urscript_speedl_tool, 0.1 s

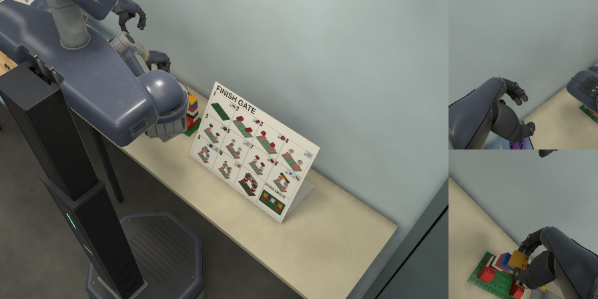R -244 1150 1198, 14 98 -12, 60 1 80, 25, tips 15 27 124, 23 67 125, 5 67 125, -10 43 56, -22 41 51. L -328 1018 1299, 0 100 0, -73 0 -68, 41, tips 15 -19 124, 24 -75 125, 6 -75 125, -10 -40 66, -21 -39 60. Base. Camera 1328, 0 80 60, 100 1 0

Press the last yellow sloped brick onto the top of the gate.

speedl(in_tool([-0.001, 0.028, 0.077, 0.00, 0.00, 0.00]), a=5) # right
rq_move(227) # right
set_thumb([-0.019, -0.007, -0.002]) # right
set_index([0.000, 0.000, 0.000]) # right
set_middle([0.000, 0.000, 0.000]) # right
set_ring([0.000, 0.000, 0.000]) # right
set_little([0.000, 0.000, 0.000]) # right
speedl(in_tool([0.000, 0.000, 0.000, 0.00, 0.00, 0.00]), a=5) # left
rq_move(145) # left
set_thumb([0.000, 0.000, 0.000]) # left
set_index([0.000, 0.000, 0.000]) # left
set_middle([0.000, 0.000, 0.000]) # left
set_ring([0.000, 0.000, 0.000]) # left
set_little([0.000, 0.000, 0.000]) # left
set_base([0.000, 0.000, 0.00])
